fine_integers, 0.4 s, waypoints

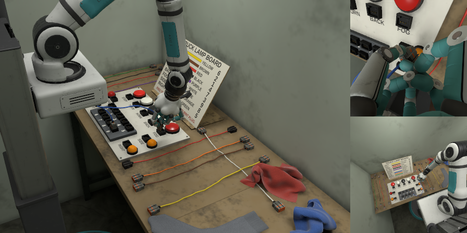R 411 35 112, -13 36 -92, -68 -71 -18, 15, tips 0 -20 151, 25 -8 108, -5 -6 133, -6 17 144, 20 7 93. Base. Camera -124 -1027 894, 41 73 -54, 87 -49 1
41115,3541,11187,-26335,10125,3651,1486,0,-2044,15119,2527,-833,10819,-459,-557,13278,-644,1748,14416,1989,681,9280,0,0,0

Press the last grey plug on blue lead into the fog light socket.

43723,7139,11538,-27749,2558,7116,35,0,-59,14094,2552,-809,10885,-462,-551,13277,-68,-169,13325,1929,660,9380,-6,20,-2
